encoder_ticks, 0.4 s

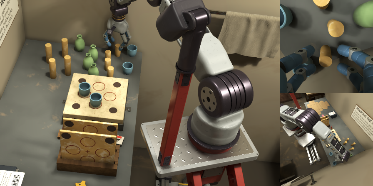R joints -12 68 65 -2 45 -38, 933 147 842, 5 -1 -100, 63 78 2, 38, tips 19 -27 146, 18 27 146, -18 27 147, -18 -27 146. Torso joints 511. Base. Camera -536 567 2054, 66 -26 -70, -27 -96 9
1909,2817,2784,2026,2563,1621,38,19,-27,146,18,27,146,-18,27,147,-18,-27,146,511,0,0,2048

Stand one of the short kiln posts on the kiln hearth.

1910,2855,2768,2025,2541,1620,28,19,-23,146,18,22,146,-18,22,146,-18,-23,146,511,0,0,2048
